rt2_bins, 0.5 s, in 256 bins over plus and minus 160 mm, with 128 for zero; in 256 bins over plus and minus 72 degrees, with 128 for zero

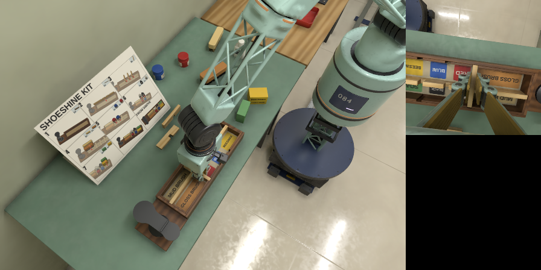R 761 -326 867, 0 1 -100, 100 0 0, 11. Camera 1062 -119 1814, -40 -27 -88, -55 83 0

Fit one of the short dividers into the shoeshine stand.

0 127 128 128 128 129 128 221
